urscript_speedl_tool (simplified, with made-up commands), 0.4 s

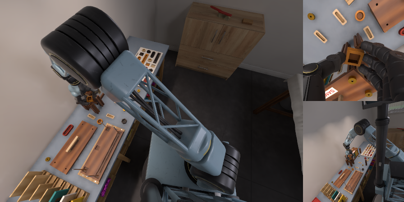R -414 734 430, -1 100 0, -90 -1 -44, 35, tips 0 -29 176, 30 23 177, 0 29 179, -30 24 177. Base. Camera 1723, 0 87 49, 100 0 0

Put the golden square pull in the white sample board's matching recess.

speedl(in_tool([-0.125, -0.257, 0.037, 0.00, 0.00, 0.31]), a=5)
rq_move(221)
set_thumb([0.000, 0.000, 0.000])
set_index([0.000, 0.000, 0.000])
set_middle([0.000, 0.000, 0.000])
set_ring([0.000, 0.000, 0.000])
set_base([0.000, 0.000, 0.000])
